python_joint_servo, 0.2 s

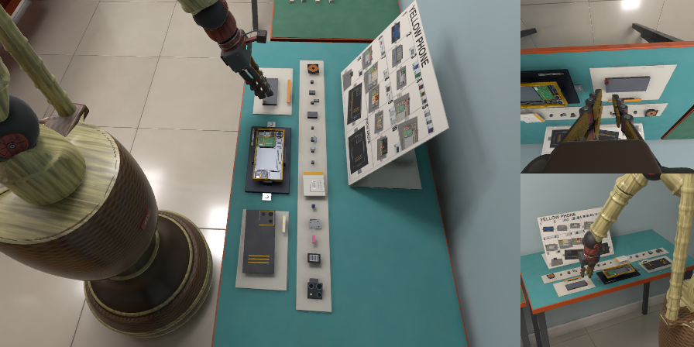R joints -53 15 34 100 -58 22 -81, 456 420 76, 44 5 -90, -13 99 0, 21. Torso joints 178. Base. Camera 612 -294 835, -13 49 -86, 98 19 -3
arm.servo_j([-0.923, 0.262, 0.591, 1.748, -1.013, 0.380, -1.420])
arm.gripper.move(0.021)
torso.move(0.178)
base.move(0.000, 0.000, 0.000)

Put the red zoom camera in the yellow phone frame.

arm.servo_j([-0.863, 0.428, 0.328, 1.811, -0.521, 0.403, -1.943])
